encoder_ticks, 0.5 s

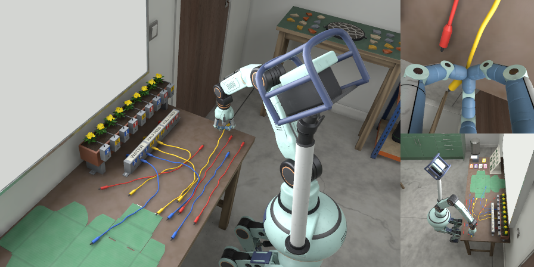R joints 31 24 102 -5 43 -21, 384 -286 36, -8 -14 -99, 99 -11 -7, 0, tips 0 -9 134, 7 4 134, -3 4 134. Torso joints 137. Base. Camera -55 1090 1228, 29 -70 -65, -89 -44 8
2400,2326,3212,1992,2542,1813,0,0,-9,134,7,4,134,-3,4,134,137,0,0,2048

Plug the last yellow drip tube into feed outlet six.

2407,2336,3141,2010,2547,1516,8,0,6,122,-13,-7,116,13,-8,117,137,0,0,2048
